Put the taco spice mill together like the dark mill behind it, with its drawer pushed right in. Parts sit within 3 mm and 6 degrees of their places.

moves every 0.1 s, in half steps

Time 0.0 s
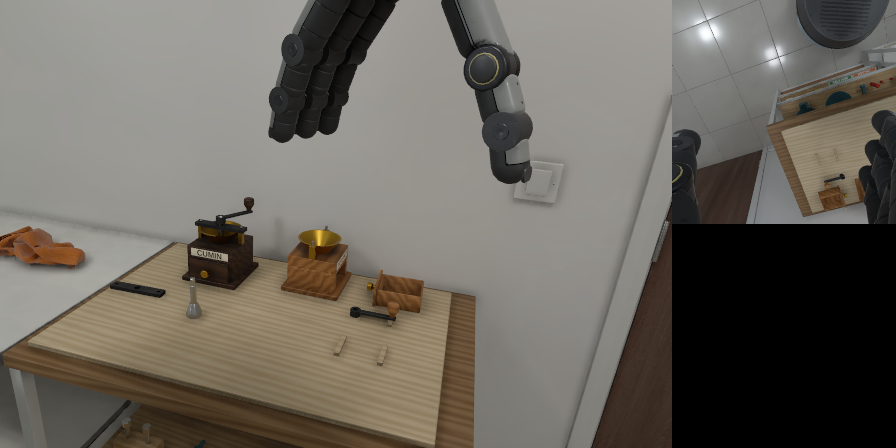C522 R513519345500600500420500560152t500408676i530590678m500590678r470590678e433368335

hold
R500502500
R500510500e500510500
R500520500e500522500
R500532500e499532499
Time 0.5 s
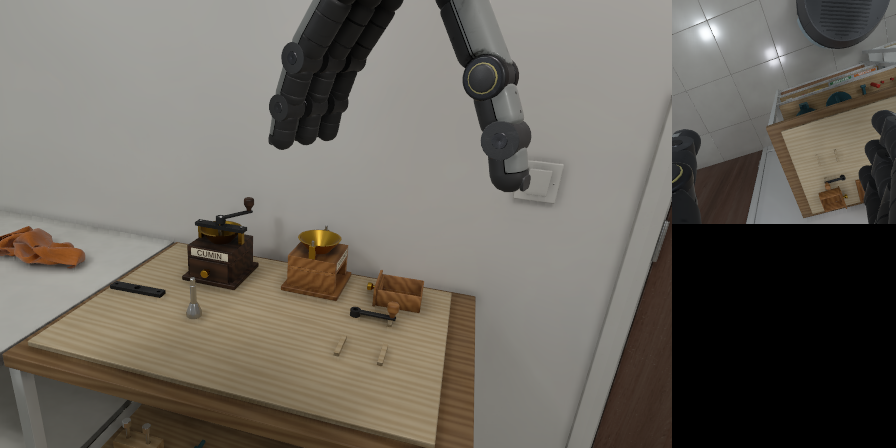C522 R513522345500600500420500560152t500408676i530590678m500590678r470590678e433370335

R500540500e500540500
R499550501e501546501
R499556501e506550503
R500554500e504548501
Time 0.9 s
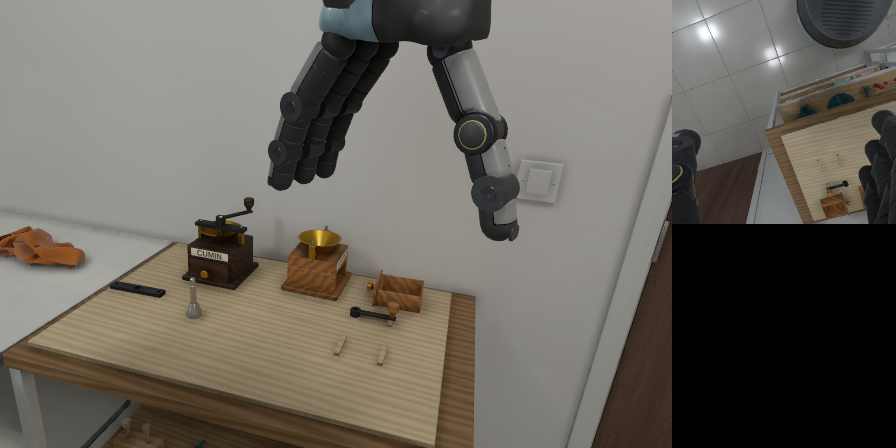C522 R513530345500600500420500560152t500408676i530590678m500590678r470590678e434379336

R500548500e501546499
R500542500e499544499
R499542499e500544500
R500540500e499542501
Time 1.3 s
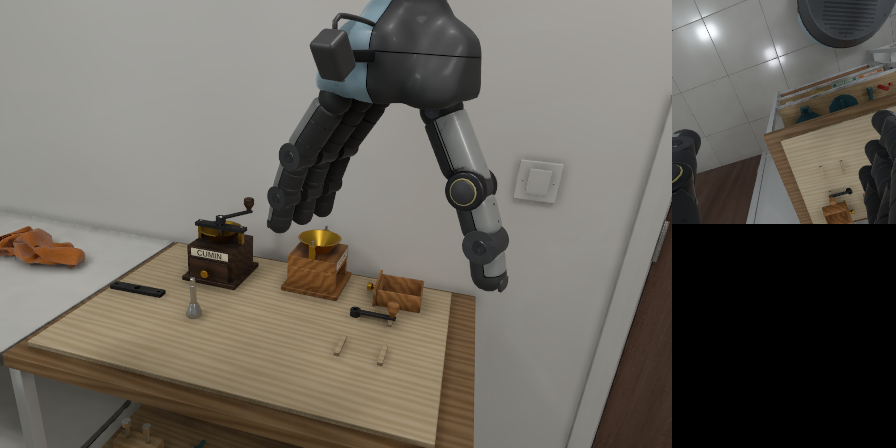C522 R513541345500600500420500560152t500408676i530590678m500590678r470590678e434389336

R500544500e500542500
R500542500e500542500
R500540500e499542499
R500540500e499542499
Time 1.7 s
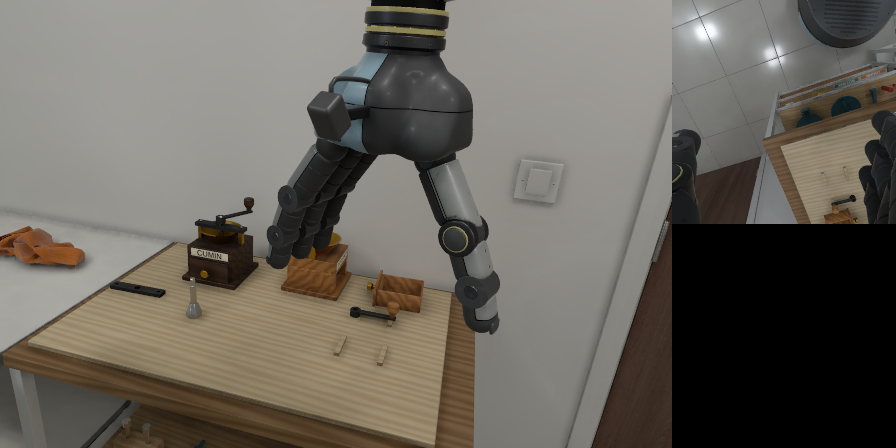C522 R513550345500600500420500560152t500408676i530590678m500590678r470590678e434397336

R500542500e499542499
R500544500e500544500
R500542500e499544501
R500542500e499544501
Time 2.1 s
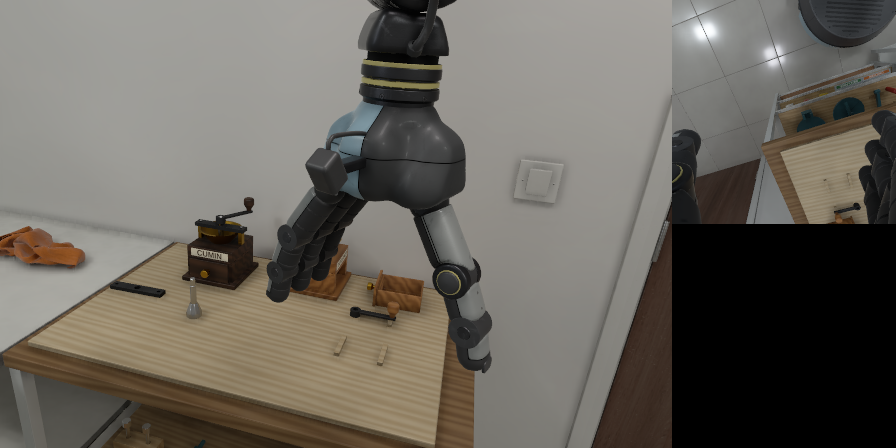C522 R513559345500600500420500560152t500408676i530590678m500590678r470590678e434407336

R500544500e500544500
R500546500e500544500
R500546500e500544500
R500542500e499544499
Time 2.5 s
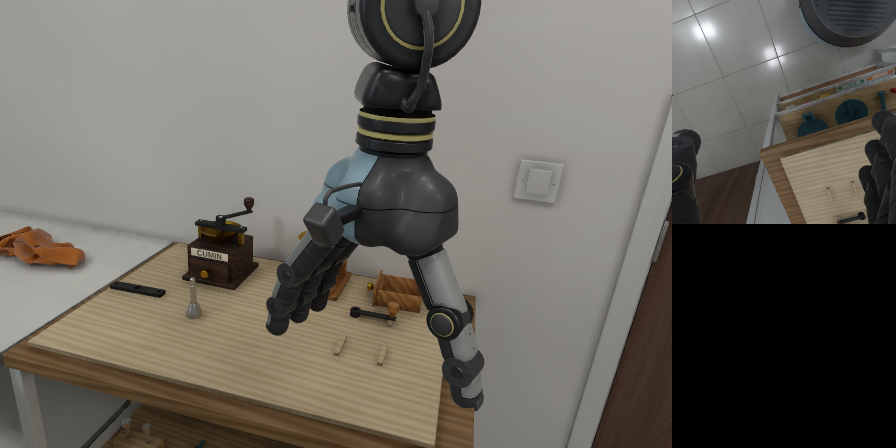C522 R513567345500600500420500560152t500408676i530590678m500590678r470590678e434416336

R499542499e499544499
R500538500e496542499
R499530501e493538499
R499518501e493526499
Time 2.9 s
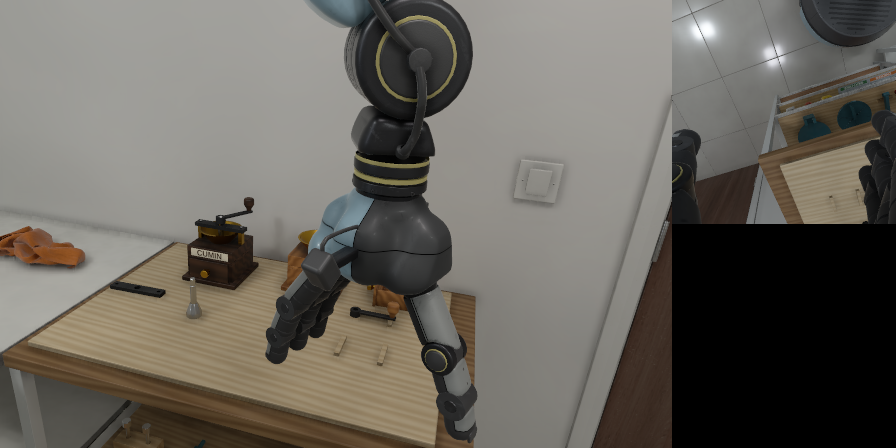C522 R513576345500600500420500560152t500408676i530590678m500590678r470590678e433424335

R499508499
hold
hold
hold
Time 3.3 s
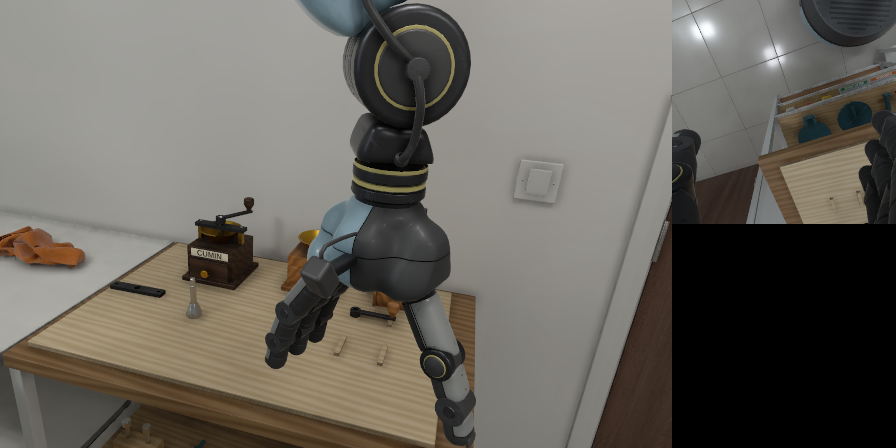C522 R513577344500600500420500560152t500408676i530590678m500590678r470590678e432426335

hold
R499502516t500501500i500499500m500499500r500499500
R497504534500498500500t500504500i500495500m500495500r500495500
R493508564500494500500t500508500i500492500m500492500r500492500
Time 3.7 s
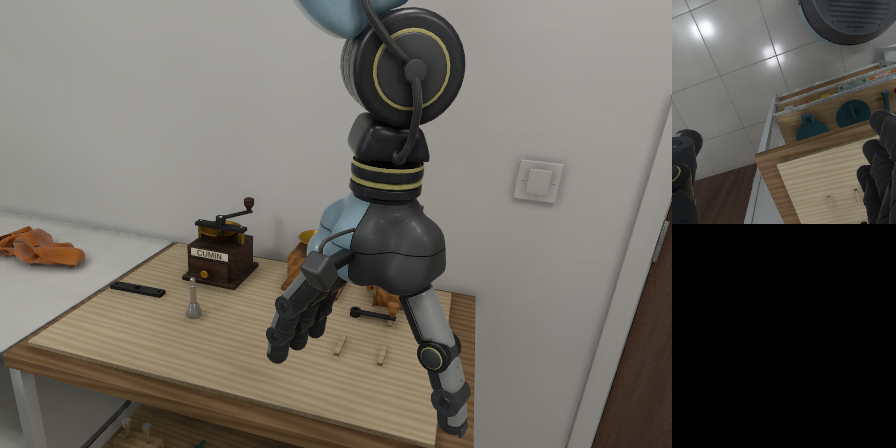C522 R513577348500600500420500560152t500409676i530588678m500588678r470588678e433426336

R490510586500494500500t500510500i500491500m500491500r500491500
R488510605500492500500t500510499i500491499m500491499r500491499
R488510613500492500500t500505502i500498501m500498501r500498501
R487512614500492500500t500496500i500501500m500501500r500501500
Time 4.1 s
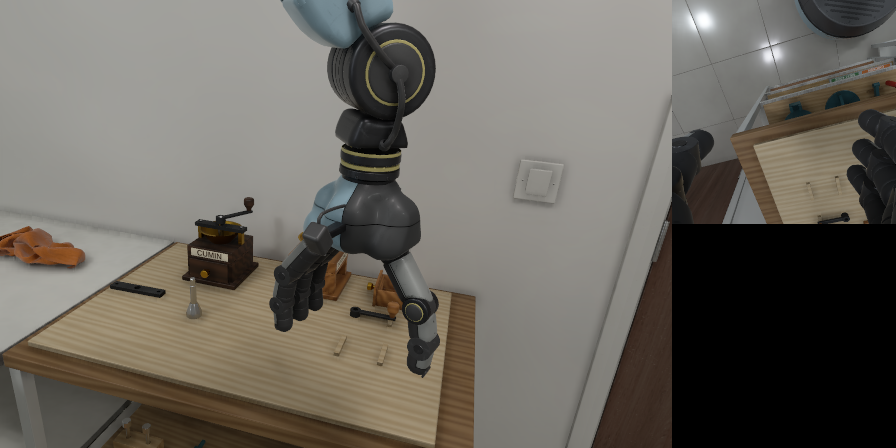C522 R511579370500600500416500555136t500420677i530579679m500579679r470579679e433428344

R488514616500492500500t500498500i500499500m500499500r500499500
R488514616500492500500t500502498
R488514616501492499500t500505499i500497499m500497499r500497499
R487512614501492499500t500504500i500499500m500499500r500499500e503522557
